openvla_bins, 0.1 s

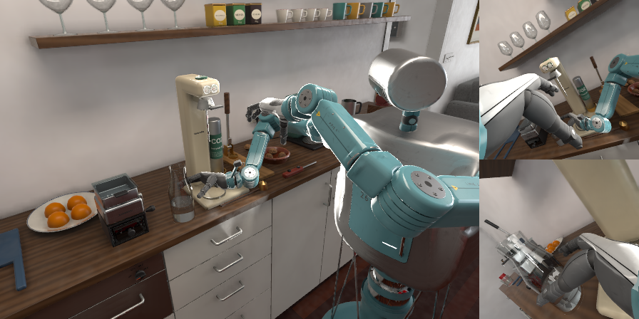R -173 105 1046, -69 43 -59, -72 -27 64, 96, tips 15 -9 124, 21 102 126, 4 104 125. L 80 -89 860, -12 57 81, 72 62 -32, 96, tips 15 12 123, 21 -106 124, 4 -106 125. Camera 630, -4 -90 -43

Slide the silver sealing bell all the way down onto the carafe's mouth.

122 133 123 128 128 128 255 128 128 128 128 128 128 128 128 128 128 128 128 128 128 128 255 128 128 128 128 128 128 128 128 128
